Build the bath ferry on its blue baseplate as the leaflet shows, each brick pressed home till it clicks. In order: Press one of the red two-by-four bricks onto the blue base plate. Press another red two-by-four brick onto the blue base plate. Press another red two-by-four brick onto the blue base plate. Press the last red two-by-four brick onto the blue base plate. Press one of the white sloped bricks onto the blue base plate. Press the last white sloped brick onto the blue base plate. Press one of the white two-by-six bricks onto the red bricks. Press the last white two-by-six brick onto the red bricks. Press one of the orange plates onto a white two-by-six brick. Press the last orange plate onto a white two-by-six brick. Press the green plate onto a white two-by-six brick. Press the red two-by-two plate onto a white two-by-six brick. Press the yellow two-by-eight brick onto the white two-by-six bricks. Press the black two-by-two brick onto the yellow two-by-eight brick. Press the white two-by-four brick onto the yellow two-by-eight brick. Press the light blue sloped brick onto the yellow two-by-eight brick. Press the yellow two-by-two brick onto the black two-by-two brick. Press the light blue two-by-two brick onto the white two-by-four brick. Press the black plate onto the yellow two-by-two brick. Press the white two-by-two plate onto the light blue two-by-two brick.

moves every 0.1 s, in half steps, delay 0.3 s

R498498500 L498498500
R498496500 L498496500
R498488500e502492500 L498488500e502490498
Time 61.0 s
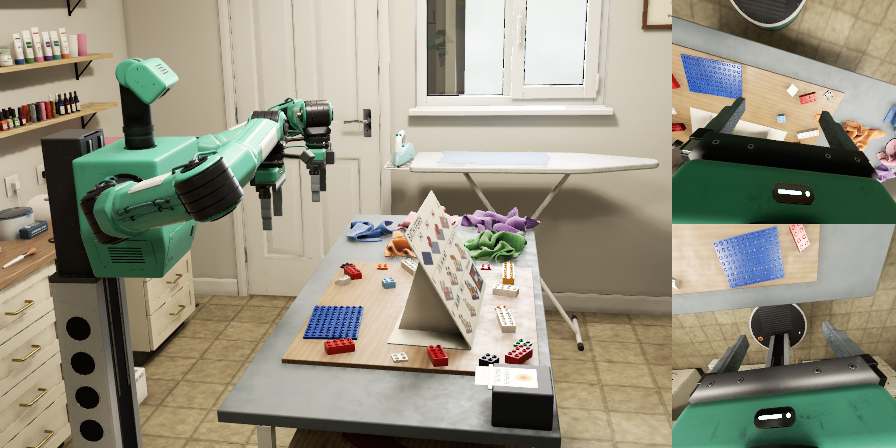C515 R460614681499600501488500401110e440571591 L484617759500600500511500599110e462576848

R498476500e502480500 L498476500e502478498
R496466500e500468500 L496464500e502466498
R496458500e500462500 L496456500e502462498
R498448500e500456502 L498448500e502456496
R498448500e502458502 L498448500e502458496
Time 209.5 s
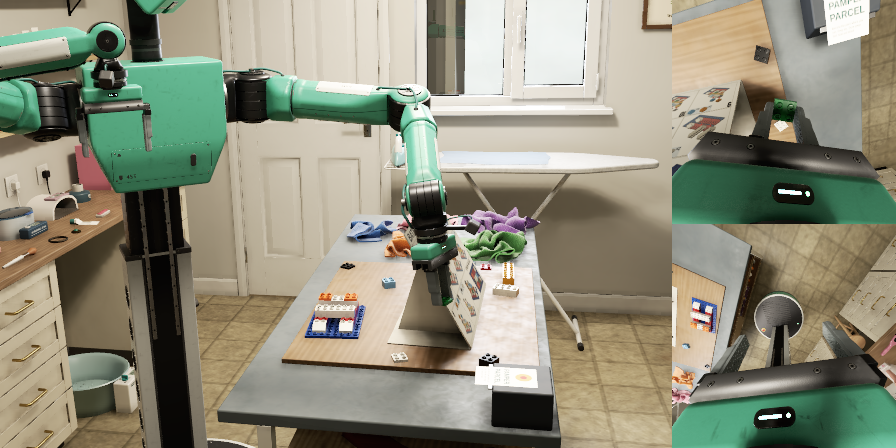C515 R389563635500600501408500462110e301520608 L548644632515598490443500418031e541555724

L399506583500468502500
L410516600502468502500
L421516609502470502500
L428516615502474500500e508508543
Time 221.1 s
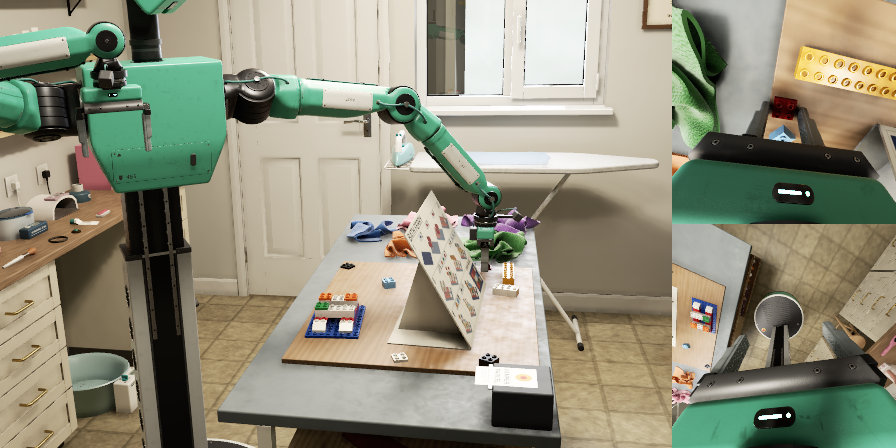C515 R389563635500600501408500462110e301520608 L602683792500600500483500401042e538561780

hold
L496500500e499506506
Le495504510
hold
hold
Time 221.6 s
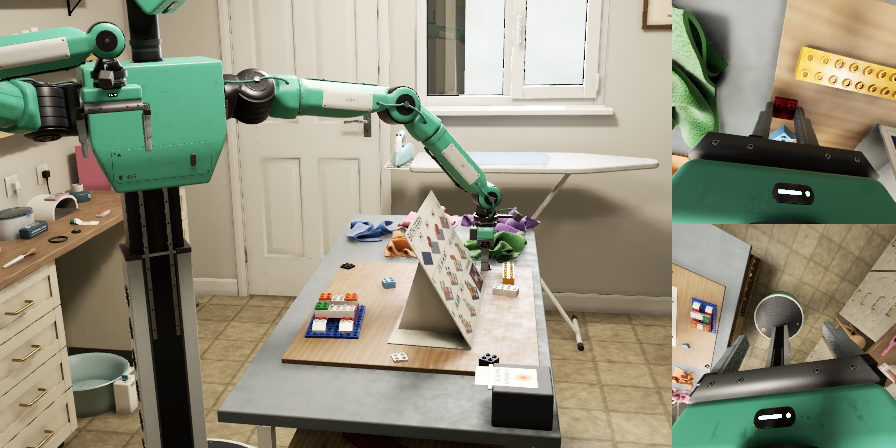C515 R389563635500600501408500462110e301520608 L602683792500600500483500401031e538561780

L494502503e497508506
Le495510512
hold
L494502503
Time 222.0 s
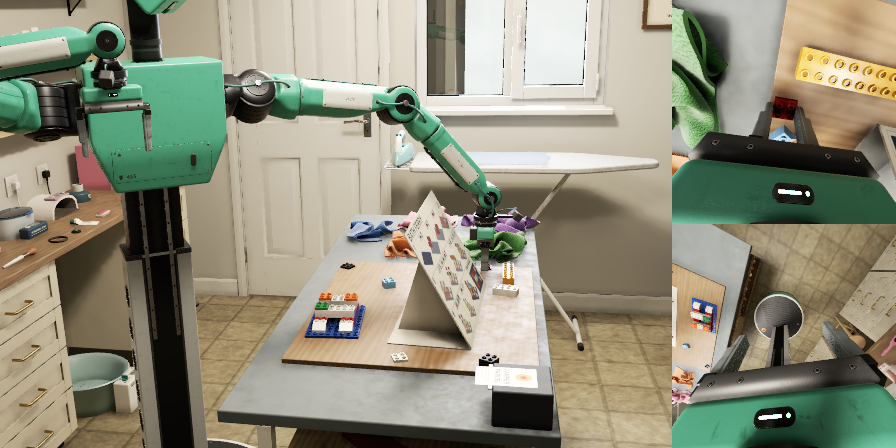C515 R389563635500600501408500462110e301520608 L602682792500600500483500402031e538561781

L494502503e497510508
Le495510510
L494502505
L494502505
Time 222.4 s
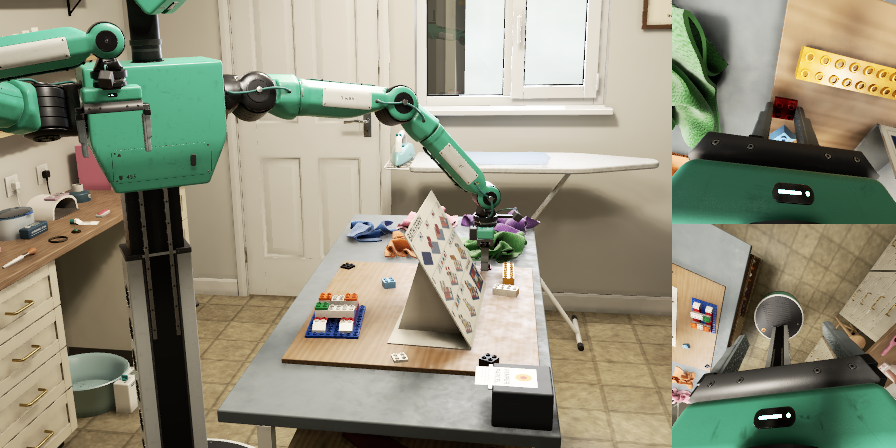C515 R389563635500600501408500462110e300520608 L602682791501600500483500402031e537562783

Le497512508
hold
L494502505
Le495512510
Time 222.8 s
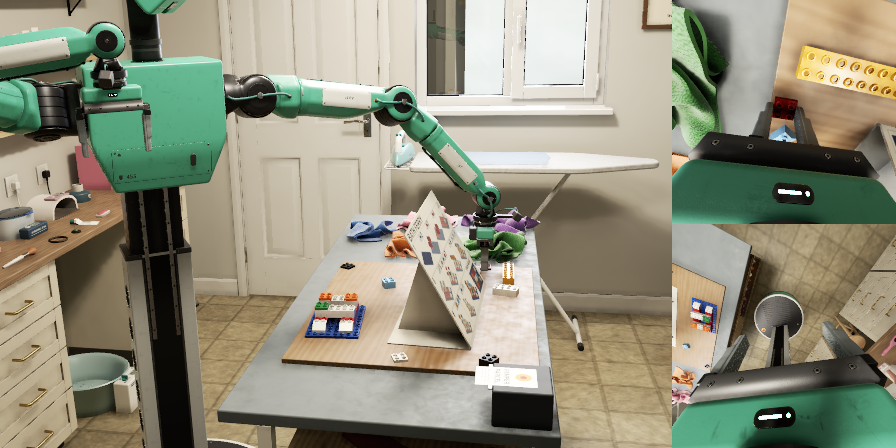C515 R389563635500600501408500462110e300520608 L602682792501600500482500402031e536562785

hold
L494498505500498500500
L496486502
L496474502
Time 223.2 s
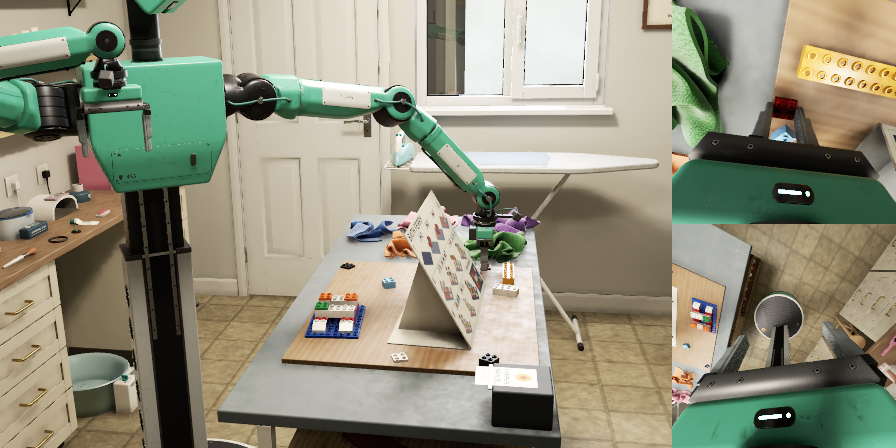C515 R389563635500600501408500462110e301520608 L602682791500600500482500402031e535563787

L498470502
L498476500
L496484500
L496486500
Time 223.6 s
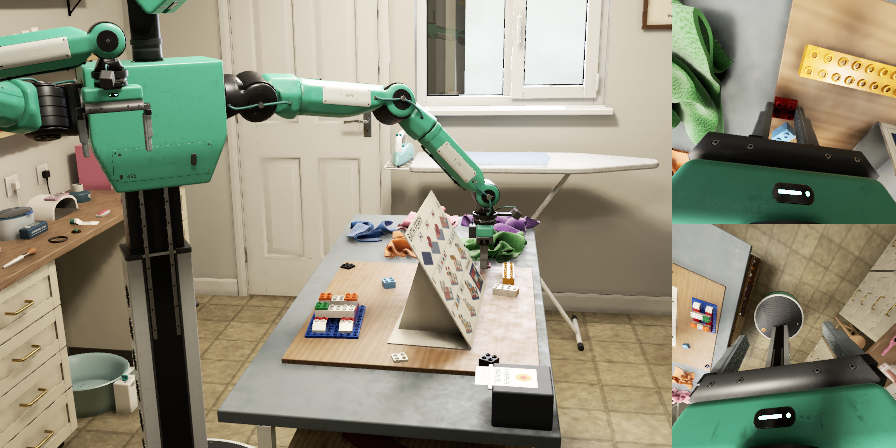C515 R389563635500600501408500462110e301520608 L602680792500600500483500401031e536560787

L492488501
L480486498
L453480492
L425470493e513416467
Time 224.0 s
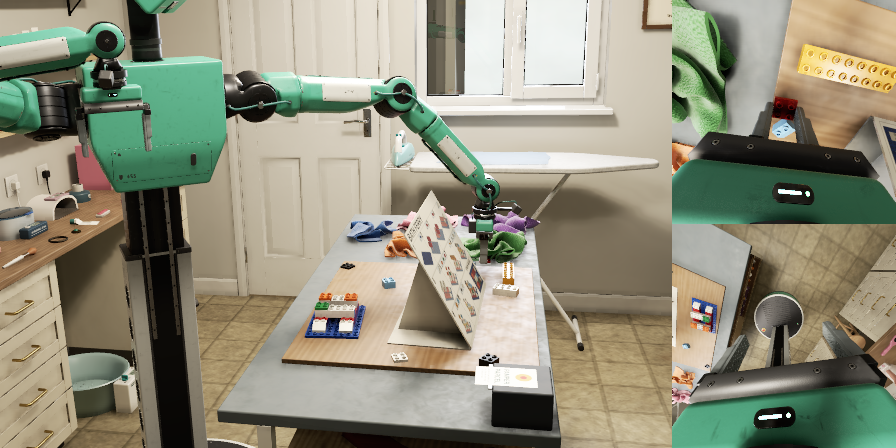C515 R389563635500600501408500462110e300520608 L602677792500600500483500401031e536556787

L396466499e509404461
L376464505
L369464512498498502500
L367470516
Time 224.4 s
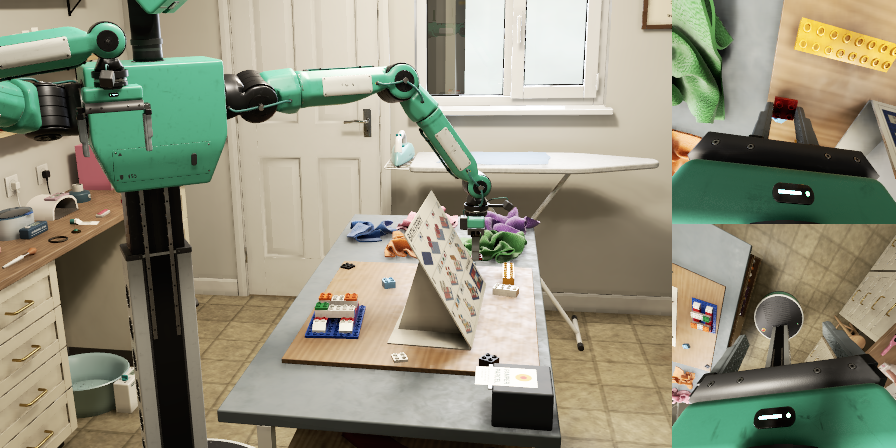C515 R389563635500600501408500462110e300520608 L593673790501600500483500401031e538543783

L366474510
L368476502
L368478488
L371480469500498500500
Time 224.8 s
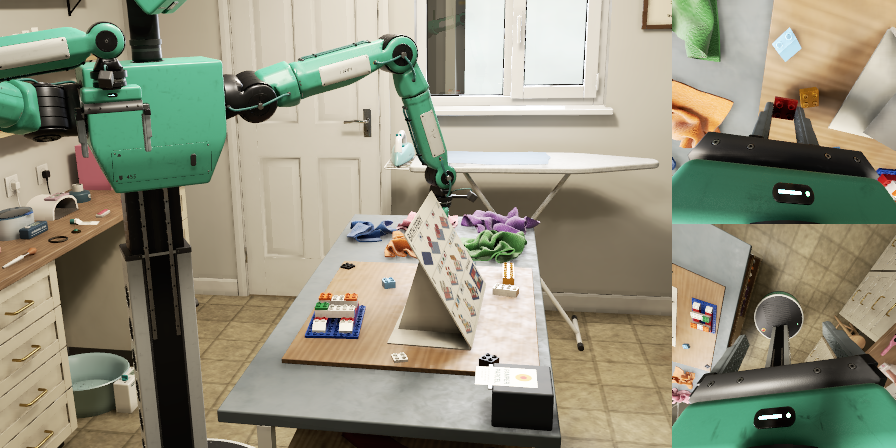C515 R389563635500600501408500462110e300520608 L567666792500600500484500401031e536525780

L377482449
L387488430
L404492410498498502500
L419496397
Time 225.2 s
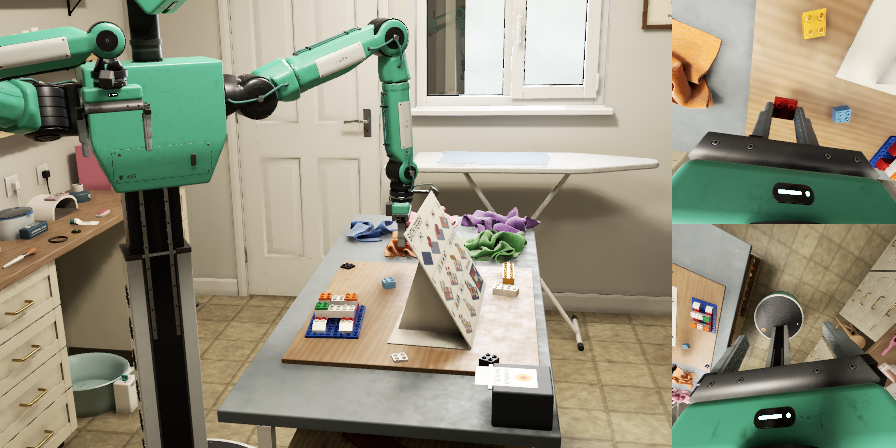C515 R389563635500600501408500462110e301520608 L539662790501600500485500401031e530515786

L434498385
L447500380500498500500e525534464
L455502375
L461504373
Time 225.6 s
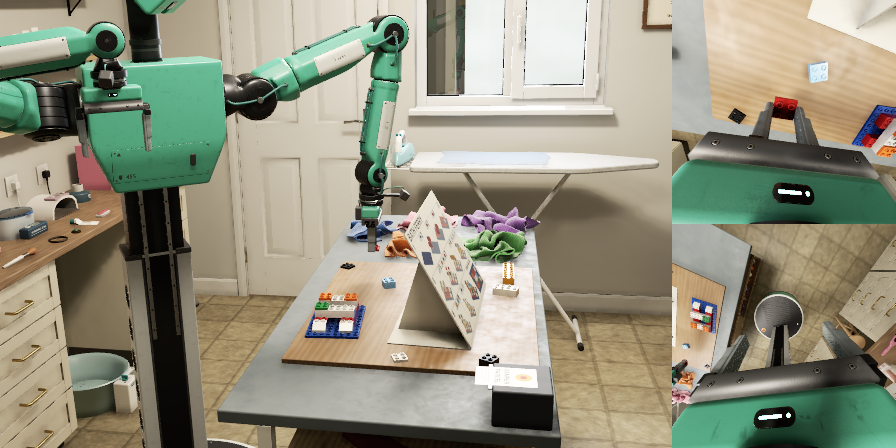C515 R389563635500600501408500462110e301520608 L518661772500600500486500401031e532515782

L466504370498498500500
L472504368
L476506370
L481508373
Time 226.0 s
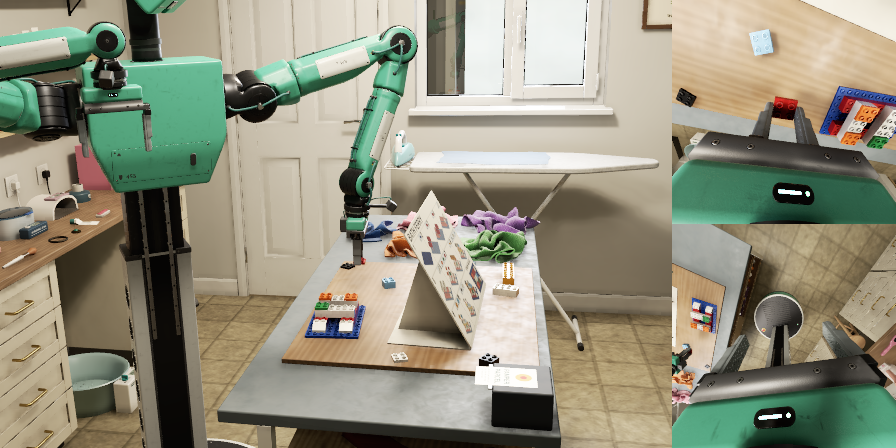C515 R389563635500600501408500462110e301520608 L508662745500600501486501401031e537525776

L483508375498498498500e467712537
L485508381
L487506399
L489508425
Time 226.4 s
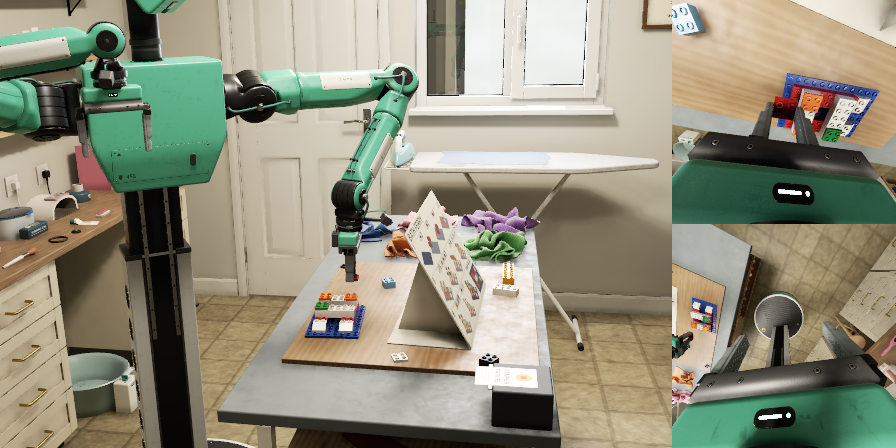C515 R389563635500600501408500462110e301520608 L504663718499600501487501401031e537554785

L492514457
L496520482
L498516496
L498508502
